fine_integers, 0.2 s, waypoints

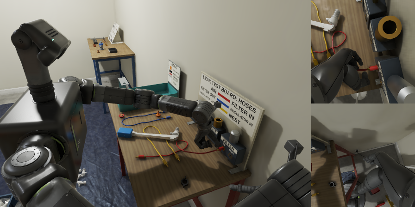R 571 -306 1053, -30 62 -72, 74 -32 -59, 96, tips 15 -12 123, 21 106 124, 4 106 125, -13 107 122, -28 104 102. L 638 14 930, 50 -45 -74, 28 -73 63, 11, tips 18 -28 107, 18 -65 108, 7 -43 74, -10 -40 67, -21 -39 59. Base. Camera 258 -570 1549, 15 85 -51, 98 -18 0
57081,-30599,105295,-20845,-11454,-496,9600,1497,-1207,12305,2110,10565,12424,396,10632,12532,-1253,10668,12163,-2814,10436,10223,63827,1405,92960,24102,5870,5392,1129,1819,-2779,10699,1752,-6488,10799,666,-4329,7398,-1010,-4011,6670,-2126,-3919,5910,0,0,0

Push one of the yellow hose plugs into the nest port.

57095,-30597,105267,-20845,-11454,-486,9600,1492,-1200,12307,2113,10562,12425,393,10631,12533,-1256,10666,12164,-2816,10434,10224,61996,2188,95015,24316,5324,5232,853,1791,-2957,10660,1743,-6330,10777,663,-4374,7356,-1007,-4013,6566,-2136,-3951,5878,-8,-3,-1
